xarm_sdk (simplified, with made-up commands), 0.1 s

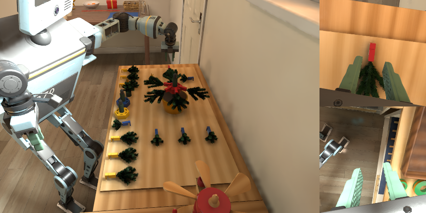R 383 -269 248, 0 0 -100, 79 -62 0, 34. L 333 707 95, -10 19 -98, 90 44 0, 34. Base. Camera 890 -481 700, -37 70 -61, 88 47 0
right.set_servo_cartesian([383.0, -269.0, 248.0, -179.9, -0.3, 52.0])
right.set_gripper_position(261)
left.set_servo_cartesian([333.5, 707.2, 95.3, -179.7, -12.4, 116.0])
left.set_gripper_position(261)
base.move(0.0, 0.0, 0.0)

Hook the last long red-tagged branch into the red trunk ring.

right.set_servo_cartesian([383.2, -269.3, 247.7, -179.9, -0.2, 52.0])
left.set_servo_cartesian([331.8, 713.1, 78.3, -179.7, -12.4, 121.0])
